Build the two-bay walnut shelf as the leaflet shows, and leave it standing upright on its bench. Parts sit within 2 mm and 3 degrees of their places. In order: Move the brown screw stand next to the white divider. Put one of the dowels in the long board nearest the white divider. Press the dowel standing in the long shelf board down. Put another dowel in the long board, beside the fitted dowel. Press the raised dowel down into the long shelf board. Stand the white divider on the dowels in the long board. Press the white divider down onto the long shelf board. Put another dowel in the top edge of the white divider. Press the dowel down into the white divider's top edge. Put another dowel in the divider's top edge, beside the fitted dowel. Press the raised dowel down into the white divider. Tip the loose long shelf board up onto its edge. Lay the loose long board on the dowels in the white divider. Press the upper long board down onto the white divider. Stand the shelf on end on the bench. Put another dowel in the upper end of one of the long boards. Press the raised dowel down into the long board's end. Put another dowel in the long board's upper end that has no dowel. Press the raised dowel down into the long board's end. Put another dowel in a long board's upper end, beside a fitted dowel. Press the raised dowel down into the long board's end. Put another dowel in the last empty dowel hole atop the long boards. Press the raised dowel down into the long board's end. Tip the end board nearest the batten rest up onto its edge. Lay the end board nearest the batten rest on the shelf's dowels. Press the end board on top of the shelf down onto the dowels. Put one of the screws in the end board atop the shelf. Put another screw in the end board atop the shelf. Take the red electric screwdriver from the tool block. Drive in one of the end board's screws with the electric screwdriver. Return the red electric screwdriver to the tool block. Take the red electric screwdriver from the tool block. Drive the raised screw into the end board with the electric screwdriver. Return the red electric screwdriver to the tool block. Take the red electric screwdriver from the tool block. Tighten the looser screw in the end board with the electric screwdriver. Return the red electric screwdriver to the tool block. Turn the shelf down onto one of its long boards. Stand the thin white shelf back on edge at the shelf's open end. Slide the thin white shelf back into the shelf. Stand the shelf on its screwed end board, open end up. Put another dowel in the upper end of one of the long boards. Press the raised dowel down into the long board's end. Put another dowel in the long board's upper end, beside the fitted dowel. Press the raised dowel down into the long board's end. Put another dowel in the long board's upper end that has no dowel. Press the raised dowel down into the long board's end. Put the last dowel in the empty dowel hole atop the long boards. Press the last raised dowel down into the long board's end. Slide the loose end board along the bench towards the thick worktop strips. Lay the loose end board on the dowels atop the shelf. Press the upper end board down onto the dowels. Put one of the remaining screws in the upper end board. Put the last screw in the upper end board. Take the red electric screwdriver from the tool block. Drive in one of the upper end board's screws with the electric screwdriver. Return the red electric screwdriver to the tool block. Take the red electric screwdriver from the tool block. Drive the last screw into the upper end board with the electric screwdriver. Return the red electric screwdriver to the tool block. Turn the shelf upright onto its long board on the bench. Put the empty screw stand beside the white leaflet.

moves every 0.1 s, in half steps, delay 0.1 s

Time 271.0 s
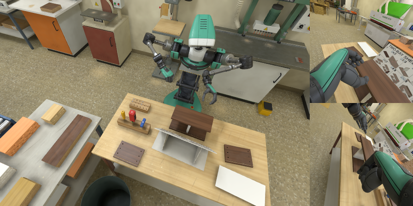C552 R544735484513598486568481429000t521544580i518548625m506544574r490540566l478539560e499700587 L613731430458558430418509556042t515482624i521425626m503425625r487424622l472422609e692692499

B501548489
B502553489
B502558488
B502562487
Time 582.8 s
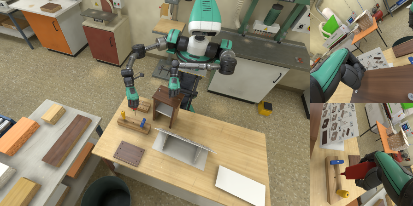C552 R469724415482598493551503414037t513521624i523578626m504569625r488562621l473566609e477687519 L536707420497595469507531595000t521456580i518455623m506456575r490460566l478461560e624660449

R494558501498498502500
R500548500
R502526500
hold
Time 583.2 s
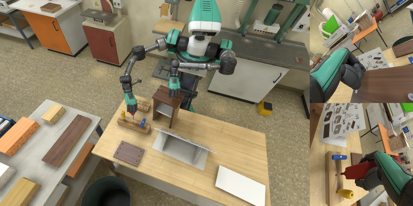C552 R468736414482598491552502415037t513521624i523578626m504569625r488562621l473566609e477691520 L536707420497595469507531595000t521456580i518455623m506456575r490460566l478461560e624660449

hold
hold
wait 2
R500496498
hold
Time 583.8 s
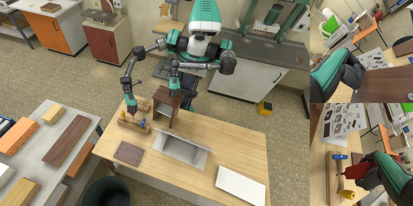C552 R468736414482598491552502415037t513521624i523578626m504569625r488562621l473566609e477691520 L536707420497595469507531595000t521456580i518455623m506456575r490460566l478461560e624660449

hold
hold
R500500500504500499500
R500502498509500495500
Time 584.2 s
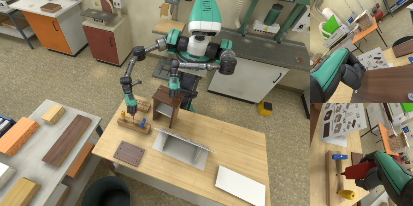C552 R468736414482598492552503415037t513521624i523578626m504569625r488562621l473566609e478691519 L536707420497595469507531595000t521456580i518455623m506456575r490460566l478461560e624660449

R501502496509500495500
R501502496509500495500
hold
hold
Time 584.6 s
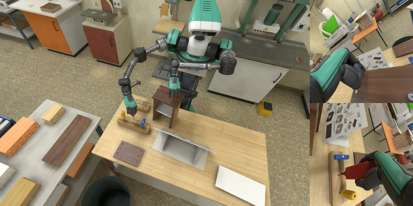C552 R468738414486599498552506415037t513521624i523578626m504569625r488562621l473566609e480691514 L536707420497595469507531595000t521456580i518455623m506456575r490460566l478461560e624660449

hold
R500496502496500503500
R500496502491500505500
R500496502491500505500
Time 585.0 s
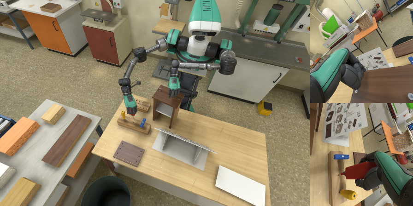C552 R467737414483599495552505415037t513521624i523578626m504569625r488562621l473566609e479691516 L536707420497595469507531595000t521456580i518455623m506456575r490460566l478461560e624660449

R500496500494500503500
R502496500496500501500
hold
hold
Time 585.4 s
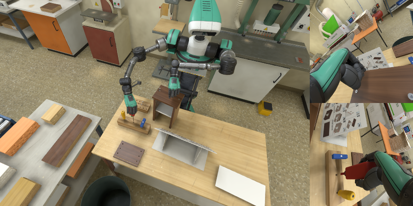C552 R467737413482598492552503415037t513521624i523578626m504569625r488562621l473566609e478692518 L536707420497595469507531595000t521456580i518455623m506456575r490460566l478461560e624660449

hold
R500498500504500499500
R500498498509500495500
R500498498509500495500
R502496498509500495500
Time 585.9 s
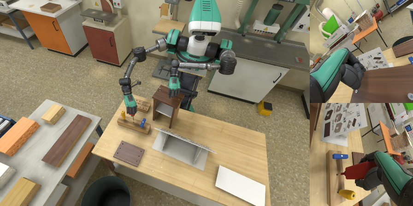C552 R467737413484599496552505415037t513521624i523578626m504569625r488562621l473566609e480691515 L536707420497595469507531595000t521456580i518455623m506456575r490460566l478461560e624660449

R500496500
hold
hold
hold
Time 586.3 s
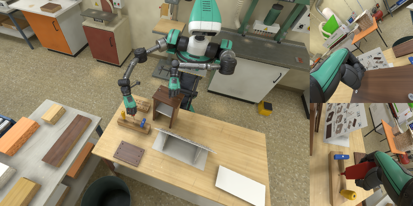C552 R467737413486599499552506415037t513521624i523578626m504569625r488562621l473566609e481691513 L536707420497595469507531595000t521456580i518455623m506456575r490460566l478461560e624660449

R501510504
R503520504
R502522502
R500514498
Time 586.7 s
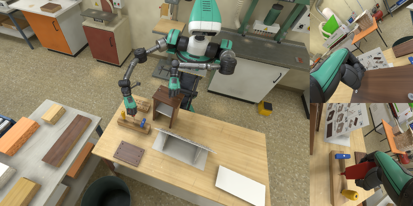C552 R467741414486599499552506415037t513521624i523578626m504569625r488562621l473566609e481692514 L536707420497595469507531595000t521456580i518455623m506456575r490460566l478461560e624660449

R501510496
R501510496
R500514498
R500520500
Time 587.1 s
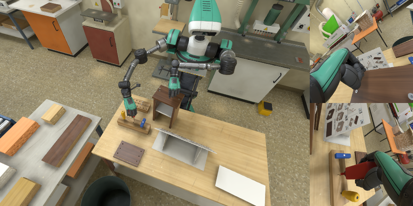C552 R467743413486599498552506415037t512521624i523577626m504569625r488562621l473566609e481693513 L536706420497595469507531595000t521456580i518455623m506456575r490460566l478461560e624660449

R500526502
R497530504
R497530506
Rt505516497m500499500
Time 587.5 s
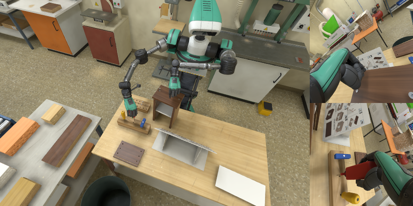C552 R468744412486599497552505415035t510522624i522576626m504568625r488562621l473566609e482694513 L537706420497595469507531595000t521456580i518455623m506456575r490460566l478461560e624660449

hold
hold
hold
R497510506
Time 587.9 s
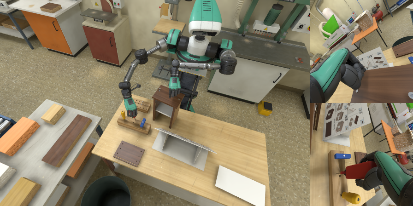C552 R468744412486599497552504415035t512522624i522577626m503568625r488562621l473566609e482694513 L536706420497595469507531595000t521456580i518455623m506456575r490460566l478461560e624660449

R497498508
R497486506e496484501
R499472504
R502464502
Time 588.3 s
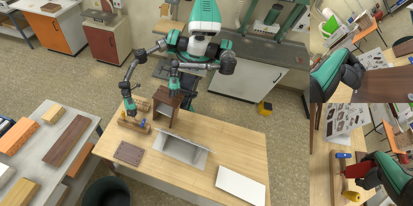C552 R467742413486599498552506415035t514523624i523577626m504568625r488562621l473566609e481692513 L536707420497595469507531595000t521456580i518455623m506456575r490460566l478461560e624660449

R502468502
R502478502
hold
Rt501514497
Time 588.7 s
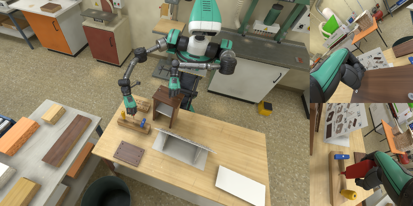C552 R467738413486599499552506415035t514523624i523577626m504568625r488562621l473566609e480691514 L536706420497595469507531595000t521456580i518455623m506456575r490460566l478461560e624660449

R500498500
hold
R502500502496500501500
R501504504492500503500
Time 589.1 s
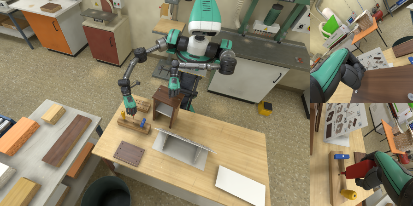C552 R467738413485599497552506415035t513523624i523577626m504568625r488562621l473566609e480691514 L536707420497595469507531595000t521456580i518455623m506456575r490460566l478461560e624660449

R499508504488500502500
R499510504488500500500
R499512504
R502512502
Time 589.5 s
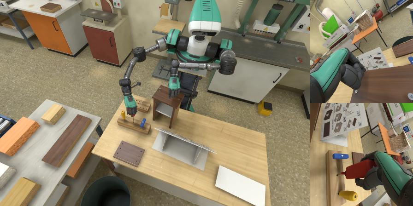C552 R467741414484598491552500415035t513523624i523577626m504568625r488562621l473566609e478693519 L536707420497595469507531595000t521456580i518455623m506456575r490460566l478461560e624660449

R502506500498500500500
R502500500
hold
hold
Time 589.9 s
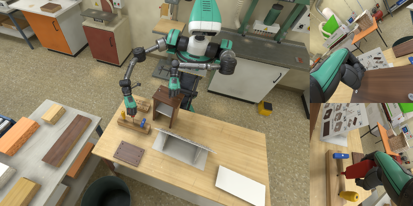C552 R467742414484598490552499415035t513523624i523577626m504568625r488562621l473566609e478694519 L536707420497595469507531595000t521456580i518455623m506456575r490460566l478461560e624660449

hold
R502504500
R502512500
R502520500t500514497
R500522500
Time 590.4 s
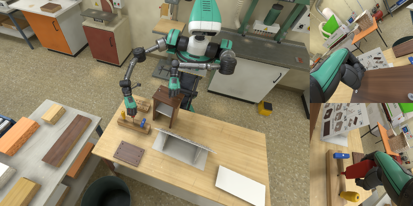C552 R467744414484598490552499415035t513523624i523577626m504568625r488562621l473566609e478695519 L536707420497595469507531595000t521456580i518455623m506456575r490460566l478461560e624660449

R500524500
R500526500
R502532502
R502534502
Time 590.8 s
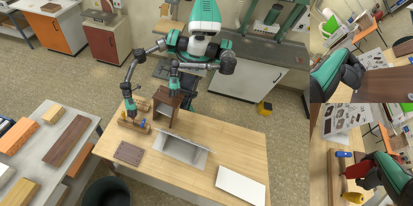C552 R467750414484598490552499415035t512523624i523577626m504568625r488562621l473566609e479698519 L536707420497595469507531595000t521456580i518455623m506456575r490460566l478461560e624660449

R500536500
R500534500
R502520500
hold
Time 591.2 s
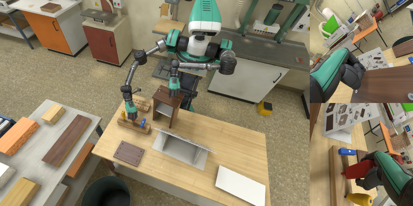C552 R467758414484598490552500415035t512523624i523577626m504568625r488562621l473566609e480701518 L536707420497595469507531595000t521456580i518455623m506456575r490460566l478461560e624660449

hold
R500500502t501510498i499488498
R500502502t500504500i500496500m500499500
Rt500499500i500501500m500501500
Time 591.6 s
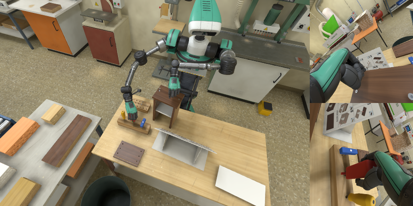C552 R467759414484598490552499415036t512522624i523577626m504568625r488562621l473566609e480701518 L536707420497595469507531595000t521456580i518455623m506456575r490460566l478461560e624660449

R502498500t500499500i500501500m500502500r500502500l500502500
Rt500498500i500502500m500502500r500503500l500503500
Rt500498500i500502500m500503500r500504500l500504500
Rt501495500i499505500m500507500r500508500l500507500
Rt502490500i499509499m500513500r500518501l500517500
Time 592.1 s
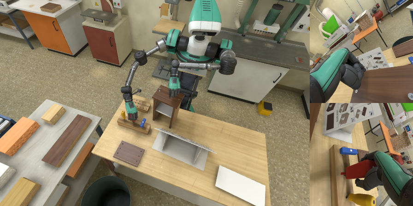C552 R467759414484598490552499415041t512520624i523580626m503571626r488565621l473569609e480701518 L536707420497595469507531595000t521456580i518455623m506456575r490460566l478461560e624660449

Rt502485500i499513499m500517500r500518502l500518500
Ri499509499r500517501l501513499
Rt501492500i499503500r500511500l501505499
R500496500t501497500i499498500m501503500l500504499
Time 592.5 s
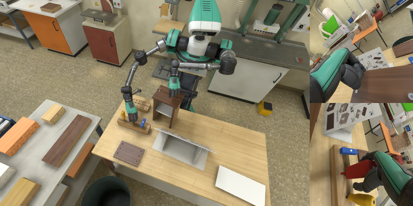C552 R467759414484598490552499415071t514505624i522593625m503589626r488586622l473588609e480701518 L536707420497595469507531595000t521456580i518455623m506456575r490460566l478461560e624660449

R502480502
R505462505500498502500
R507458507497488504500e488480513
R507466509495480505500
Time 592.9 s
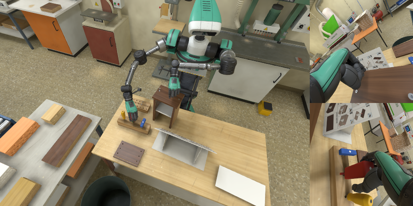C552 R468754414483598489553500415072t515503624i521590625m504590626r488591622l473592608e479698520 L536707420497595469507531595000t521456580i518455623m506456575r490460566l478461560e624660449

R506474513493472505500
R506480513491466507500t500504500i500497500m500497500r500498500l500498501
R504482513489464509500t500505500i500495500m500495500r500496500l500496501
R504480513489466509500
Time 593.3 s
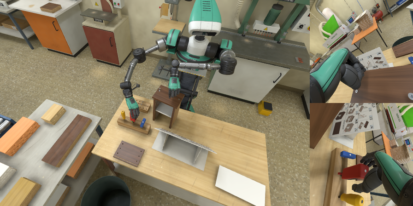C552 R469749416482596480570498429069t515505624i521589625m504589626r488590622l473591609e477698522 L536707420497595469507531595000t521456580i518455623m506456575r490460566l478461560e624660449

R506482517491466507500t500506500m500499499r499497500
R506484519491466507500t500501500m500500499
R504482519491466507500m500499500
R504482519491466507500
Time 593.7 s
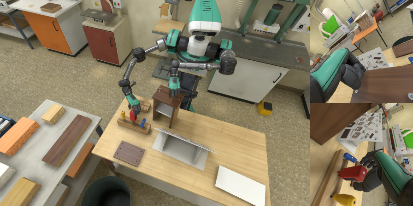C552 R470745419483593468586498449061t515510624i521586625m504586625r487586622l473588609e476698525 L536707420497595469507531595000t521456580i518455623m506456575r490460566l478461560e624660449

R502486514493472507500
R503492510495480505500
R501494506498488502500
hold
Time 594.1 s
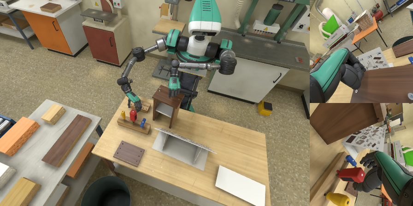C552 R471742422485591460594500466062t515509624i521586625m504585625r487586622l473588609e476698526 L536707420497595469507531595000t521456580i518455623m506456575r490460566l478461560e624660449

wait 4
R500500500
hold
hold
R503512496500508502500
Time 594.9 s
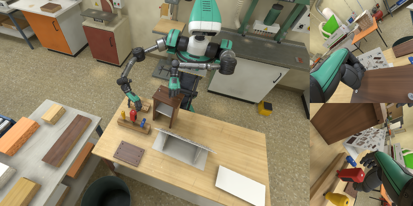C552 R471742422486591460594500467062t515509624i521586625m504585625r487586622l473588609e476698525 L536707420497595469507531595000t521456580i518455623m506456575r490460566l478461560e624660449

R507524493499516504500e496500512
R508536489497520504500
R504540484497518504500
R498548482498512502500
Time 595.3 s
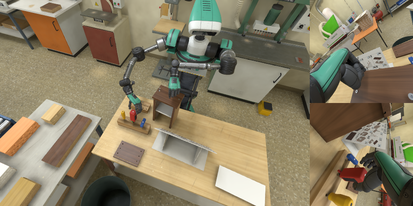C552 R471749419479590462589502455062t515509624i521586625m504585625r487586622l473588609e476699527 L536707420497595469507531595000t521456580i518455623m506456575r490460566l478461560e624660449

R491548479
R488546480
R492536483
R495520491
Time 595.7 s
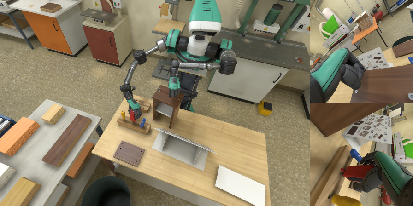C552 R469759415478590462588502453062t515509624i521586625m504585625r487586622l473588609e479703522 L536707420497595469507531595000t521456580i518455623m506456575r490460566l478461560e624660449

R498506498
hold
hold
Rt500503500i500497500m500497500r500497500l500497500
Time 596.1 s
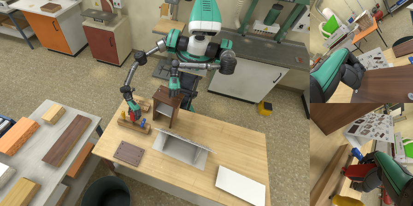C552 R469759415478590461588502453062t515509624i521586625m504585625r487586622l473588609e480704521 L536706420497595469507531595000t521456580i518455623m506456575r490460566l478461560e624660449

Rt500506500i500495500m500495500r500495500l500495500
Ri500495500m500495500
Rt500505500i500495500m500495500r500495500l500496500
Rt500504500i500495500m500495500r500495500l500496500
Rt500504500i500495500m500495500r500495500l500496500
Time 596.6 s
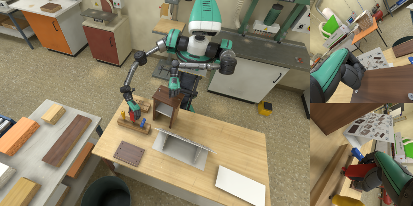C552 R469759415478590461588502453049t515515624i521579625m504579625r487580622l473582609e480704521 L536707420497595469507531595000t521456580i518455623m506456575r490460566l478461560e624660449

Rt500504500i500495500m500495500r500494500l500496500
Rt500504500i500495500m499495500r500494500l500496500
Ri500495500m499495500r500494500l500496500
Rt500499500i500495500m500499500r500494500l500496500
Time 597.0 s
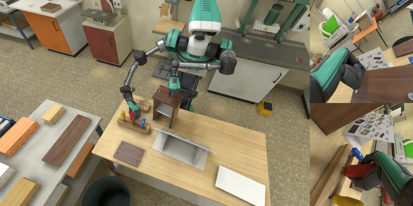C552 R469759415478590461588502453040t515518624i521573625m504573626r487572622l473576609e480704521 L536707420497595469507531595000t521456580i518455623m506456575r490460566l478461560e624660449

Rt500503500i500499500l500494500
Rt500509499i500497499m500499499
Rt501515498i500496499m500497499
Ri500495499r501498499
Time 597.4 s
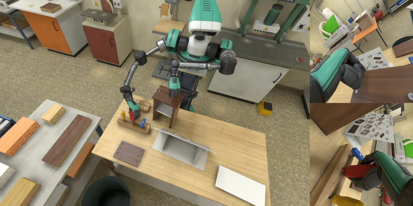C552 R469759415478590461588502453038t515519624i521572625m504573625r487569622l473570609e480704521 L536707420497595469507531595000t521456580i518455623m506456575r490460566l478461560e624660449

Rt501514498i500493499m500495499r501496499l500498500
Rm500494499
Rr500497499
Rm500495499
hold
R502496500 L497500504
R502476500 L478500517
R502450500500500500500 L462498531
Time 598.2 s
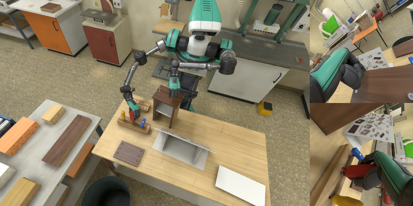C552 R469759415477590462588503453038t516519625i521572626m504572626r487568622l473568609e479703521 L535707421497595469507531595000t521456580i518455623m506456575r490460566l478461560e622660450

R502428500 L481484538
R503422504e487470508 L520472535
R504418503e487464504 L567468515
R502412500t499514497 L591478502
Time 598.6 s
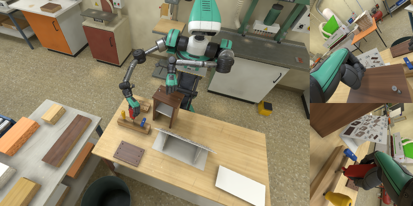C552 R469745415477590462588502453038t516519625i521572626m504572626r487568622l473568609e477697523 L534703428497595469507531595000t521456580i518455623m506456575r490460566l478461560e624657450

R504402499500502500500 L557508526
R506392503500504500500 L502536561500500498500
R503388506500506500500 L468542570
R503388508500506498500 L464532556
